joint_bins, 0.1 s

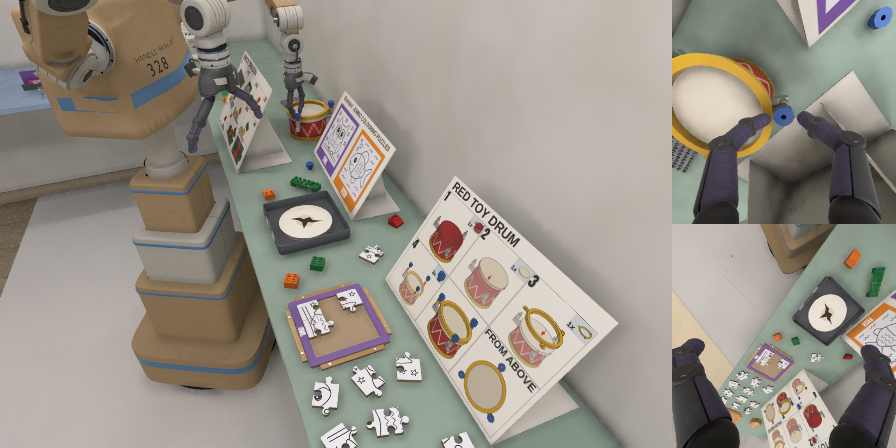R joints 140 38 -123 116 -74 34 100, 343 -289 346, 0 0 -100, 48 88 0, 126, tips 0 -94 132, 0 94 134. L joints 101 43 -123 108 -63 0 -133, 358 318 125, 0 0 -100, -26 -97 0, 31, tips 0 24 146, 0 -24 146. Torso joints 577. Base. Camera 673 -1088 765, -10 77 -63, 99 11 -2

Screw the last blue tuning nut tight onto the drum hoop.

128 128 128 128 128 128 128 255 128 128 128 128 128 128 132 129 130 131 125 131 134 70 128 128 128 128 128 128 128 128 128 128
